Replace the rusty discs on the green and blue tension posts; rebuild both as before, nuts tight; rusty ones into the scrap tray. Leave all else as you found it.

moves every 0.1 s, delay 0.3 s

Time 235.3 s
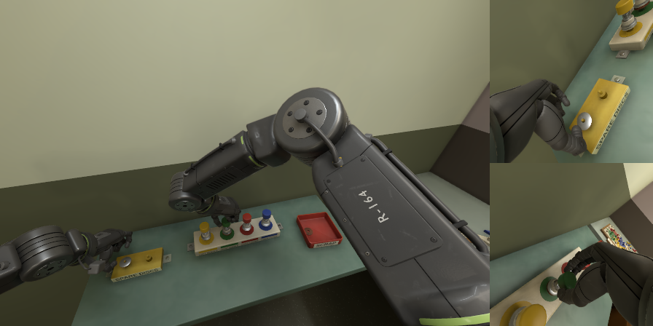C534 R486616346500600500584500555025t513518604i520555605m506557606r492534555l482533549e526529315 L418624322500600500486500401023t513486590i514436592m505463562r492466555l482467550e374562238

R501499499500499500500i499493498r500500497
R501500499500491500500t501514496i499491497m500489496l501500498
R501500499500480500500r500500498l500500498
R501499499500463500500r500500498l500500498e515486499
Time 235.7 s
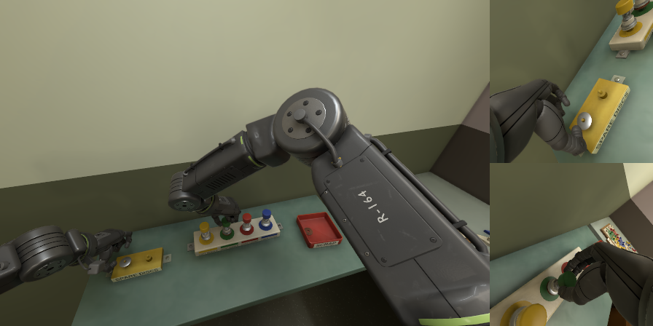C534 R486616346500600500584500555021t513522604i520555605m505556606r492534554l482533548e526529315 L418624322500600500486500401023t513486590i514436592m505463562r492466555l482467550e374562238

R501500499500448500500i498492498r500500498l500500498e534491506
R501499499500437500500e551499511
R501500499499431500500r500500498l500500498e568513516
R501500498499429501500e580528516
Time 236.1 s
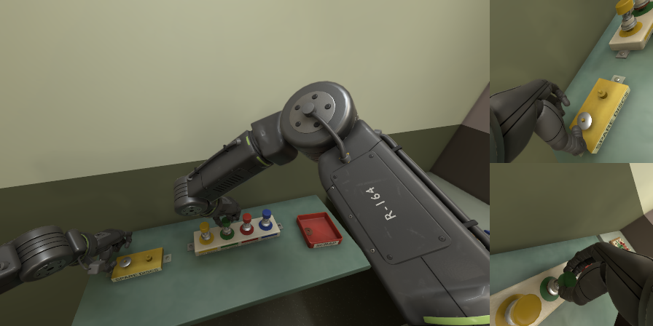C534 R486616346500600500567500575020t513521604i521554605m505555606r492534551l482533546e528527315 L418624323500600500486500401023t513486590i514436592m505463562r492466555l482467550e375562238

R501499498500428501500e583537512
R502499499501428501500t500514497i499493498r499501499l500501499
R502500499501428501500e560526498
R502500498500434501500
